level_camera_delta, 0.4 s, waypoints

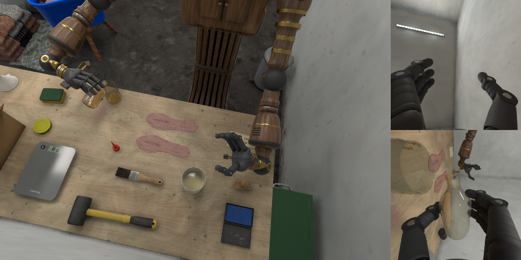R -362 788 520, 86 16 -49, 19 -98 1, 48, tips 0 -34 144, 23 26 146, 0 31 146, -23 31 146. L 118 697 242, -76 -65 0, -17 19 -97, 88, tips 0 54 145, 23 -52 146, 0 -51 147, -23 -52 147. Camera 936, 4 91 42, 100 -4 0

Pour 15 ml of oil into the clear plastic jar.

R498500500500500500485t500519495i500490497m500489498r500487497 L498501498500500500501t500500500i500500500m500500500r500500500
